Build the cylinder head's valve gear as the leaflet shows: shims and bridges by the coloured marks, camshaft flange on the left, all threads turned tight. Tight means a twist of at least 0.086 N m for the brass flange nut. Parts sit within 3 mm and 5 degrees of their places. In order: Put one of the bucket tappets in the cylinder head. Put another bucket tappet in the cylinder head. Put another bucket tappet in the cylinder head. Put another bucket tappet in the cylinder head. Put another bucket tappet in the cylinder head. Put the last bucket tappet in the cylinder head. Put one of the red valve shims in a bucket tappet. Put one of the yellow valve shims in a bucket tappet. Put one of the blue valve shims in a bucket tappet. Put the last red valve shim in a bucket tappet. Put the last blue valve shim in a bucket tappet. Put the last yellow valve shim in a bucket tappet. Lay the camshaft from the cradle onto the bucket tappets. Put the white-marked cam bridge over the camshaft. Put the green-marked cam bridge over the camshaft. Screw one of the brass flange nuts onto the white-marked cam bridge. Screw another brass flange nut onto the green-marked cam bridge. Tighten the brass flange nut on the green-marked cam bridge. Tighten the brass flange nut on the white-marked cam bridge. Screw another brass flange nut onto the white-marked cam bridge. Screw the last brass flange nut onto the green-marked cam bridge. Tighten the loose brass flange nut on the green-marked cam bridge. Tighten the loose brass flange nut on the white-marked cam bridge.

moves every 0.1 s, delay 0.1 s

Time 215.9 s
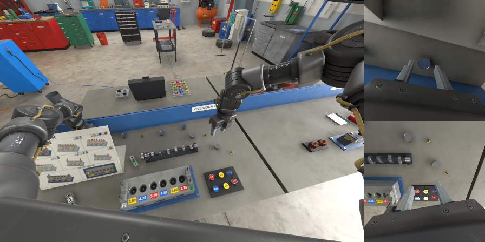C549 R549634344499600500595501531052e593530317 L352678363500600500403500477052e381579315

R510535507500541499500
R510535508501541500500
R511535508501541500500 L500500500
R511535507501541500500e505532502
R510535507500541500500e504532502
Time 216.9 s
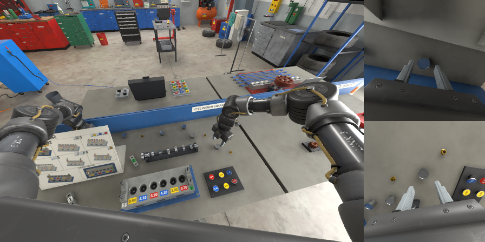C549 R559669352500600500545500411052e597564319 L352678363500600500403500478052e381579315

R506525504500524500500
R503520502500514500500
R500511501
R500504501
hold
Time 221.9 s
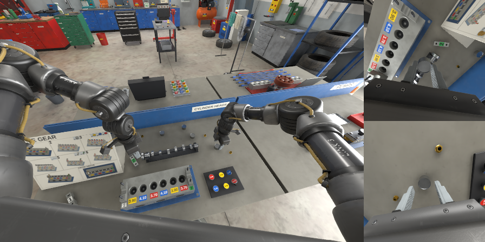C549 R561678353500600500523500403052e596572318 L454638314500600501451499587035e407542332

L551527473500519500500
L552527473500519500500
Re500499500 L551526474500518500500e572529506
L548525475500517500500e567527500
L543524477500515499500e557525495
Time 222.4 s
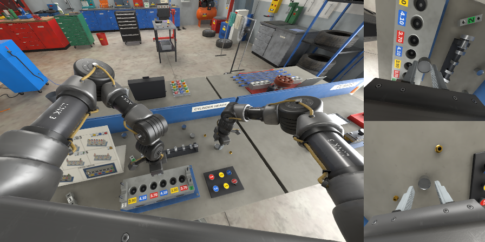C549 R561678353500600500523500403052e595572318 L480652301499600500481499598035e444557337

L530521484500511499500
L516517491500506500500
L506509497500503500500
hold
L500500500
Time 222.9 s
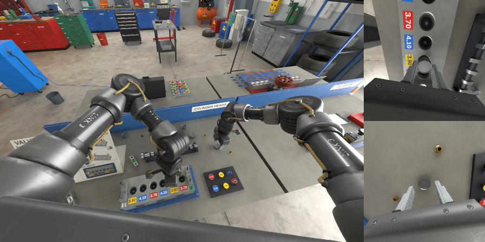C549 R561678353500600500523500403052e595571318 L491660295500600500495500600035e456564335

hold
hold
R501509500 L500505500
R501517500 L500511500499500500500
R501516499 L499514499
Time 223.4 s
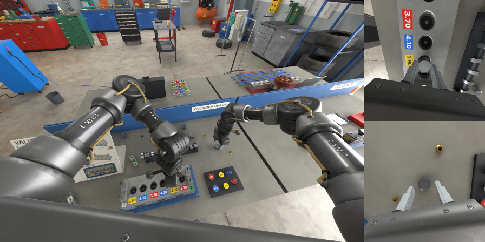C549 R561681353500600500523500403052e594574318 L491663295500600500495500600035e455566336

R500508500501501500478 L499512500
L501510500
R500501500500500500500 L502506500500499500510
L501503500500500499507
R500500500 L500501500500500499500
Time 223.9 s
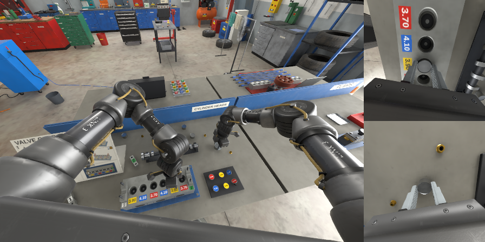C549 R561683353500600500522500402034e594576318 L491667295500600499495501600040e454570335

hold
R500500500500500500495
hold
R500499499 L501498500
R499491499 L499490501500499500500
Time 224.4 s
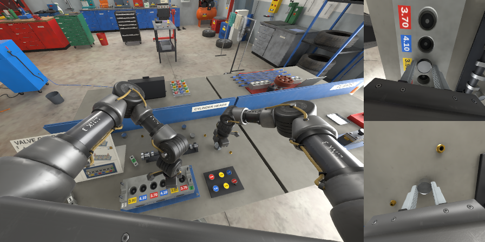C549 R561683353500600500522500402034e594576318 L491666295500600499495501600042e454570335

R496480497 L495481504500497500510
R486468488 L483475514500491500500
R475462476e505474503 L471476525500485500500
R464462466e499477504 L461479533500480500500
R458467462e490480506 L456484536500478500500
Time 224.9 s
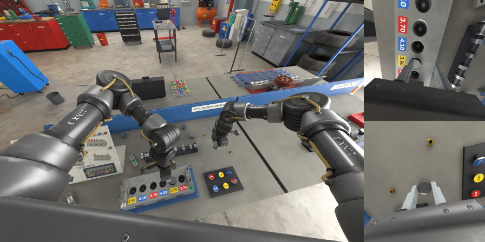C549 R552669345500600501522501402034e596566319 L481656304500600499476501597052e438559338

R456471459 L456487538500477500500
R456471459 L457487538500477501500
R457471458 L458486537500477501500e443481487
R457471458 L457486537500477501500e446482484
R456471458e458476508 L457487537501477500500e451482482
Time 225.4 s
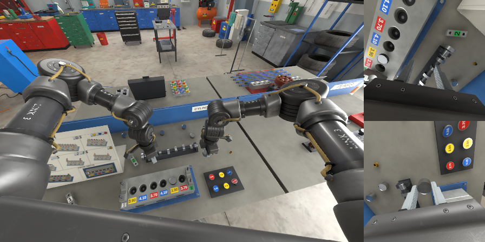C549 R531654324500600501522501402034e585558322 L459649322500600499440501580052e407549332

R455472458e451472508 L457487538501477500500e454486480
R455473458e448474504 L457487538500477500500e460489480
R456477458e445473500 L457487537500477500500e465491480
R458490460e443483497 L457486538500477501500e471491482
R464509464e447504495 L457487537500477501500e476493484
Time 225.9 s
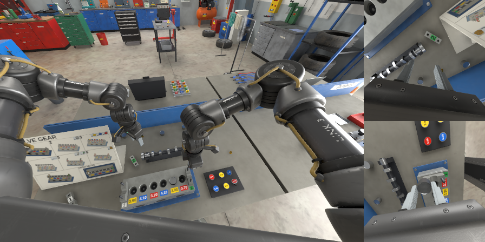C549 R509643304500600500522500402034e560546323 L438643341500600499413501550052e388544323

R475529476e465529497 L458489538500477501500e483495488
R488542489e484543498 L458492538501477501500e486497490
R498539497e496539499 L458496539501477501500e491500494
R501528500 L458499539500476500500e494503496
R501513500 L457501539500476500500e500507501
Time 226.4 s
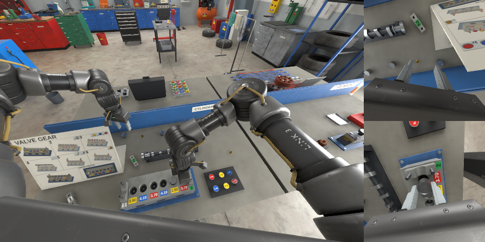C549 R502659297500600500522500402034e550562322 L416639360500600499401500512052e382543318

L457505537501477500500e504509504
L461519533501480501500
R500500500 L468536528501483501500
L481552517500489501500
L491561506500494501500
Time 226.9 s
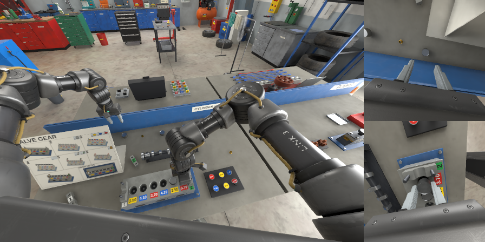C549 R503660297500600500522500402034e550563322 L399651376500600499402500479052e387554323

L499563498
L502557495e513536503
L503543496e511526501
L502529497501501500500e508519502
L501514499
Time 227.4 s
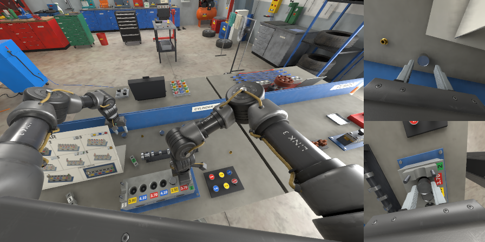C549 R503660297500600500522500402034e550562322 L398676375500600499403500478052e393570325

hold
hold
hold
hold
hold
R500505500 L501509501
